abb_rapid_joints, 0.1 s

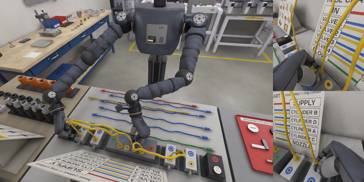R joints 56 34 -40 39 97 -58 -12, 706 -297 81, -8 65 -76, 100 8 -3, 0, tips 14 36 124, 16 58 125, 7 45 62, -10 43 56, -22 42 50. L joints 55 -3 -60 59 -4 -85 127, 704 -1 81, 50 -24 -83, -43 -90 0, 0, tips 13 -37 124, 16 -58 126, 7 -45 62, -10 -43 56, -22 -42 51. Torso joints 765. Base. Camera 940 94 674, -69 -20 -70, -24 97 -4
T_ROB_R: MoveAbsJ [56.3,33.6,-39.6,38.6,96.9,-58.1,-11.7], vmax, fine, tool0;
T_ROB_R: g_MoveTo 0.2;
T_ROB_R: Set_thumb [14.1,36.0,123.9];
T_ROB_R: Set_index [15.9,57.5,124.9];
T_ROB_R: Set_middle [6.6,44.8,62.1];
T_ROB_R: Set_ring [-9.7,43.4,55.8];
T_ROB_R: Set_little [-22.0,41.9,50.5];
T_ROB_L: MoveAbsJ [54.7,-3.5,-59.9,59.1,-3.7,-84.9,127.1], vmax, fine, tool0;
T_ROB_L: g_MoveTo 0.0;
T_ROB_L: Set_thumb [12.9,-36.6,124.2];
T_ROB_L: Set_index [16.4,-57.8,125.6];
T_ROB_L: Set_middle [6.7,-45.3,62.2];
T_ROB_L: Set_ring [-10.0,-42.7,55.9];
T_ROB_L: Set_little [-21.7,-41.6,51.1];
Set_torso [764.9];
Set_base [0.0,0.0,0.0];

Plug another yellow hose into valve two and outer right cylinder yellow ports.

T_ROB_R: MoveAbsJ [54.1,34.0,-38.3,40.2,97.8,-55.7,-12.0], vmax, fine, tool0;
T_ROB_R: g_MoveTo 0.1;
T_ROB_R: Set_thumb [18.5,62.0,112.9];
T_ROB_R: Set_index [20.9,32.6,112.9];
T_ROB_R: Set_middle [6.5,44.9,63.0];
T_ROB_R: Set_ring [-9.8,43.5,55.7];
T_ROB_R: Set_little [-21.6,41.9,50.9];
T_ROB_L: MoveAbsJ [54.6,-3.1,-60.7,58.7,-3.4,-83.8,128.1], vmax, fine, tool0;
T_ROB_L: Set_thumb [17.9,-65.5,111.2];
T_ROB_L: Set_index [20.8,-30.3,112.5];
T_ROB_L: Set_middle [6.7,-44.8,62.6];
T_ROB_L: Set_ring [-10.1,-42.4,56.0];
T_ROB_L: Set_little [-21.3,-41.6,51.0];
